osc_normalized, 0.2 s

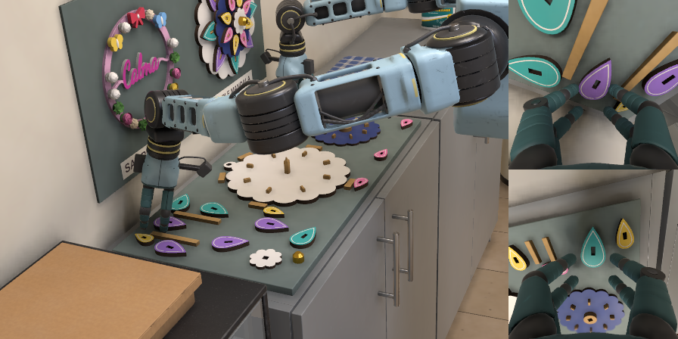R 581 -277 50, 0 0 -100, -18 -98 0, 45, tips 19 -31 131, 19 31 131, -19 31 131, -19 -31 131. L 629 263 35, 21 11 -97, -48 88 0, 39, tips 19 28 131, 19 -27 131, -19 -23 131, -19 23 131. Base. Camera -178 1299 747, 44 -78 -44, -89 -45 -9

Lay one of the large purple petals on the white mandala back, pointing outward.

[0.000, 0.000, 0.000, 0.000, 0.000, 0.000, 0.18, 0.000, 0.000, 0.000, 0.000, 0.000, 0.000, 0.000, 0.000, 0.000, 0.000, 0.000, 0.000, 0.001, -0.001, 0.017, 0.000, 0.000, 0.000, 0.58, 0.000, 0.000, 0.000, 0.000, 0.008, -0.003, 0.000, 0.000, 0.000, 0.000, 0.000, 0.000, 0.000, 0.000, 0.000]
